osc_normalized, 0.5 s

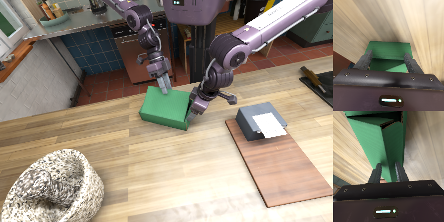R 476 73 120, 27 41 -87, -93 -11 -34, 34. L 502 209 74, -2 -38 -93, 100 8 -5, 80. Base. Camera 874 377 566, -50 -41 -76, -51 85 -13

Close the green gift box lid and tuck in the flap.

[0.001, -0.005, 0.001, 0.000, 0.000, 0.000, 0.38, -0.005, -0.031, -0.018, 0.348, -0.064, 0.101, -0.46, 0.000, 0.000, 0.000]
